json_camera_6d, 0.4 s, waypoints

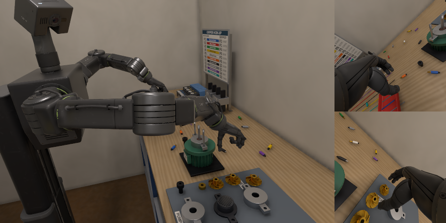R 232 130 828, 10 92 37, 97 -17 17, 62, tips 13 2 105, 20 76 106, 5 76 106, -8 34 53, -18 33 48. L -39 -68 1157, 9 92 37, -97 17 -17, 38, tips 12 -14 104, 20 -65 106, 6 -65 106, -9 -34 55, -18 -33 50. Base. Camera 604, -9 -92 -37
{"right": {"position": [0.232, 0.130, 0.828], "rotation": [-0.218, -0.346, 0.912, 0.971, -0.171, 0.167], "gripper": 0.062, "thumb": [0.013, 0.002, 0.105], "index": [0.020, 0.076, 0.106], "middle": [0.005, 0.076, 0.106], "ring": [-0.008, 0.034, 0.053], "little": [-0.018, 0.033, 0.048]}, "left": {"position": [-0.039, -0.068, 1.157], "rotation": [0.220, 0.343, -0.913, -0.971, 0.166, -0.172], "gripper": 0.038, "thumb": [0.012, -0.014, 0.104], "index": [0.020, -0.065, 0.106], "middle": [0.006, -0.065, 0.106], "ring": [-0.009, -0.034, 0.055], "little": [-0.018, -0.033, 0.050]}, "base": [0.000, 0.000, 0.000]}

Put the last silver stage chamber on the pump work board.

{"right": {"position": [0.175, 0.045, 0.870], "rotation": [-0.220, -0.344, 0.913, 0.971, -0.166, 0.172], "gripper": 0.080, "thumb": [0.013, -0.010, 0.104], "index": [0.020, 0.089, 0.104], "middle": [0.005, 0.090, 0.106], "ring": [-0.008, 0.034, 0.055], "little": [-0.018, 0.033, 0.049]}, "left": {"position": [-0.039, -0.067, 1.157], "rotation": [0.220, 0.343, -0.913, -0.971, 0.166, -0.172], "gripper": 0.038, "thumb": [0.012, -0.014, 0.104], "index": [0.020, -0.065, 0.106], "middle": [0.006, -0.065, 0.106], "ring": [-0.009, -0.034, 0.055], "little": [-0.018, -0.033, 0.049]}, "base": [0.000, 0.000, 0.000]}
